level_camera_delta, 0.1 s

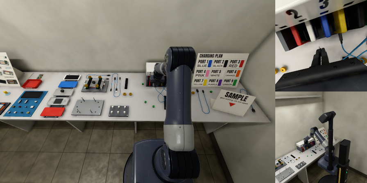R 154 701 608, 0 99 14, 100 0 -1, 6. Base. Head 0 52. Camera 1541, 0 79 61, 100 0 0

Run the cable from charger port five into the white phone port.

R496511510500500500494 B500500500 E499499
